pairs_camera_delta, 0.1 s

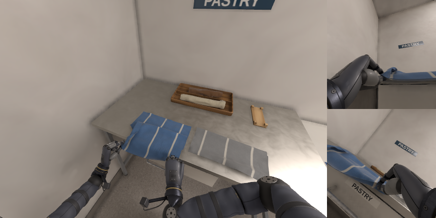R 32 241 602, 5 0 100, 4 -100 0, 0, tips 13 40 125, 17 51 126, 6 45 62, -10 43 56, -22 41 51. L -225 190 701, 66 -42 63, 25 90 35, 0, tips 15 -40 125, 16 -52 126, 6 -45 63, -10 -42 56, -22 -42 51. Base. Head 11 40. Camera 1450, 0 -77 -64

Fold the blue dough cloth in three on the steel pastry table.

R: position x=+0 y=+0 z=+0 thumb thumb_x=+6 thumb_y=+34 thumb_z=-16 index index_x=+6 index_y=-32 index_z=-17 middle middle_x=+0 middle_y=-1 middle_z=+1 ring ring_x=-1 ring_y=-1 ring_z=+1 little little_x=+1 little_y=-1 little_z=+1 | L: position x=-5 y=-5 z=-2 rotation rx=+0.2 ry=-2.6 rz=+2.4 grip=+1 thumb thumb_x=+4 thumb_y=-32 thumb_z=-16 index index_x=+7 index_y=+31 index_z=-17 middle middle_x=+0 middle_y=+0 middle_z=+1 ring ring_x=+0 ring_y=-1 ring_z=+0 little little_x=+0 little_y=+0 little_z=+0 | base forward=+0 left=+0 turn_left=+0.0 | head pan=-0.1 tilt=+0.0
